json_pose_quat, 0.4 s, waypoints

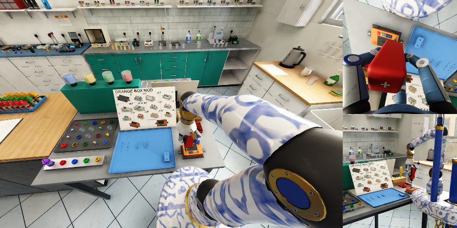R 322 49 197, 0 0 -100, 24 97 0, 26, tips 0 -47 145, 10 3 146, 2 5 144. Base. Camera 19 144 717, 68 -6 -73, -9 -100 0
{"arm": {"position": [0.322, 0.049, 0.197], "rotation": [0.002, -0.122, -0.993, 0.000], "gripper": 0.026, "thumb": [0.000, -0.047, 0.145], "index": [0.010, 0.003, 0.146], "middle": [0.002, 0.005, 0.144]}, "base": [0.000, 0.000, 0.000]}

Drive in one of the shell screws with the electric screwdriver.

{"arm": {"position": [0.320, 0.049, 0.194], "rotation": [0.003, -0.094, -0.996, -0.004], "gripper": 0.041, "thumb": [0.000, -0.004, 0.129], "index": [-0.035, -0.020, 0.096], "middle": [0.036, -0.021, 0.097]}, "base": [0.001, -0.001, 0.001]}
